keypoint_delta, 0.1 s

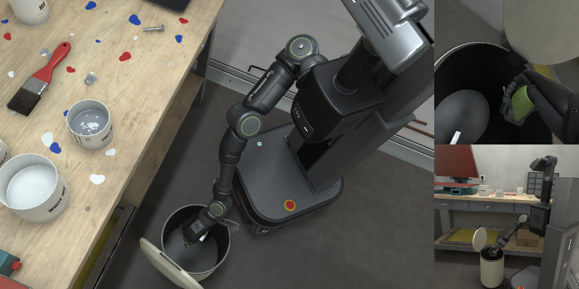R 92 1426 271, 0 100 0, -78 0 -62, 2, tips 18 36 97, 22 57 96, 7 50 65, -12 47 58, -26 45 54. Camera 1736, 11 90 41, 99 -12 0

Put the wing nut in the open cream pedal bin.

R500501500497499497504499503t500502500i500498499m500500500l500500500
